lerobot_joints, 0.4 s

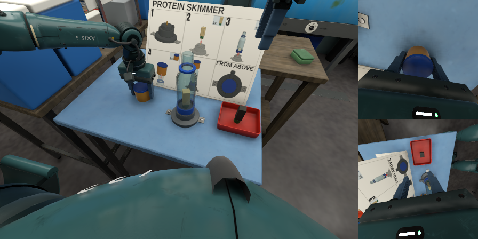R joints 137 13 -126 76 -40 86 133, 483 -78 1026, -1 -1 -100, -100 -4 1, 47. L joints 103 47 -115 93 -82 75 -137, 498 262 780, 0 1 -100, 0 100 1, 64. Torso joints 250. Base. Head 14 51. Camera 103 18 1171, 61 15 -78, 24 -97 0
{"right_j1.pos": 137.4, "right_j2.pos": 13.0, "right_j3.pos": -125.5, "right_j4.pos": 75.9, "right_j5.pos": -40.5, "right_j6.pos": 86.0, "right_j7.pos": 133.4, "right_grip.pos": 43, "left_j1.pos": 102.7, "left_j2.pos": 46.8, "left_j3.pos": -114.8, "left_j4.pos": 92.6, "left_j5.pos": -82.0, "left_j6.pos": 74.6, "left_j7.pos": -137.4, "left_grip.pos": 58, "t1.pos": 249.7, "forward.pos": 0.0, "left.pos": 0.0, "turn_left.pos": 0.0, "pan.pos": 13.9, "tilt.pos": 51.4}

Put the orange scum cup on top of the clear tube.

{"right_j1.pos": 137.4, "right_j2.pos": 13.0, "right_j3.pos": -125.5, "right_j4.pos": 76.0, "right_j5.pos": -40.5, "right_j6.pos": 86.0, "right_j7.pos": 133.4, "right_grip.pos": 43, "left_j1.pos": 103.6, "left_j2.pos": 47.0, "left_j3.pos": -114.4, "left_j4.pos": 92.8, "left_j5.pos": -81.4, "left_j6.pos": 75.6, "left_j7.pos": -137.4, "left_grip.pos": 42, "t1.pos": 249.8, "forward.pos": 0.0, "left.pos": 0.0, "turn_left.pos": 0.0, "pan.pos": 13.8, "tilt.pos": 51.4}
